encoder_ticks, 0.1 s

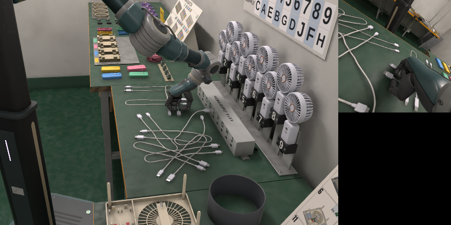R joints -6 48 3 53 -104 95 38, 227 -491 801, -7 -1 -100, -30 95 1, 6, tips 17 31 106, 18 62 108, 7 43 74, -10 40 66, -22 39 60. Torso joints 879. Base. Camera -902 -703 1470, 84 19 -51, 24 -97 4
1980,2590,2086,2655,870,3128,2480,6,17,31,106,18,62,108,7,43,74,-10,40,66,-22,39,60,879,0,0,2048

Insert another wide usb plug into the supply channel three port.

1987,2586,2080,2648,866,3124,2478,6,17,31,106,18,63,108,7,43,74,-10,40,66,-21,39,59,879,0,0,2048
